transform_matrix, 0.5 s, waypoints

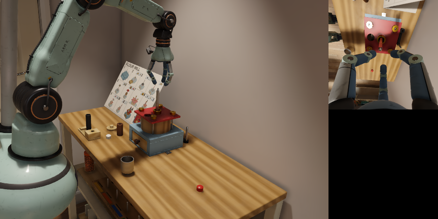R 489 57 301, 1 0 -100, 92 -38 1, 39, tips 0 -27 147, 24 14 146, -23 14 147. Base. Camera -203 -941 641, 54 76 -36, 82 -57 5
matrix: 0.380 0.925 0.005 0.489 0.925 -0.380 -0.001 0.057 0.001 0.005 -1.000 0.301; gripper: 0.039; thumb: 0.000 -0.027 0.147; index: 0.024 0.014 0.146; middle: -0.023 0.014 0.147
base: 0.000 0.000 0.000

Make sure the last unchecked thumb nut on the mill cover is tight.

matrix: 0.380 0.925 -0.001 0.430 0.925 -0.380 0.000 0.115 0.000 -0.001 -1.000 0.218; middle: -0.023 0.014 0.146
